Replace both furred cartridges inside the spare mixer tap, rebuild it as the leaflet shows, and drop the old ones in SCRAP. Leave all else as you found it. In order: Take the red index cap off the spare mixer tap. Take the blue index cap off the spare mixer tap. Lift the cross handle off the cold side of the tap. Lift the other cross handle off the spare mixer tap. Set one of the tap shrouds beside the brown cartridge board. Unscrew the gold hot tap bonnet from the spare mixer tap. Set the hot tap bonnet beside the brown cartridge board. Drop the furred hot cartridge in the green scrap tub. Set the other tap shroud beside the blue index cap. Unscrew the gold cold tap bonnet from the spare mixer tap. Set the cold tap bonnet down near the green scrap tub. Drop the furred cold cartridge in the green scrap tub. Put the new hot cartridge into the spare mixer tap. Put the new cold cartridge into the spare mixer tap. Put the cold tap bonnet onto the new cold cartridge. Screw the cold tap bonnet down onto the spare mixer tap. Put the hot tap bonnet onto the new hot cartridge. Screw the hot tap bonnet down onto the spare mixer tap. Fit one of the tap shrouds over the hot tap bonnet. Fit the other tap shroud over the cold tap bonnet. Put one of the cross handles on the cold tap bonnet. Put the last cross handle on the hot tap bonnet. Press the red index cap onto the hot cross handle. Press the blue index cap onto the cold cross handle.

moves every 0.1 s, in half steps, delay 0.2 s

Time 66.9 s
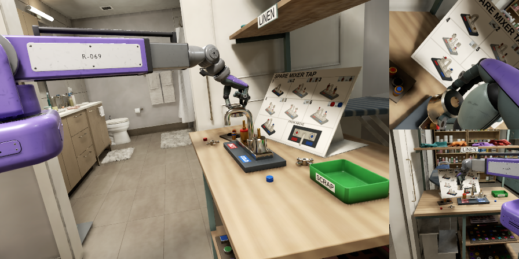C513 R537540479500600500591500541037t515519622i523571623m506571623r492528566l484531557e493488448

R460540606502480500500
R460544604502482500500
R461546602502482500500
R461550600502482502500
R463552600502480502500
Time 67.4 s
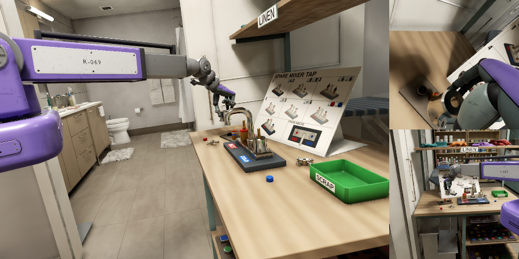C513 R527549506501600500583500556037t515519622i523571623m506571623r492528565l484531557e488495468

R463556598502480500500
R464558594502476500500
R467562585500474500500
R474556564500476500500
R484544534502482500500
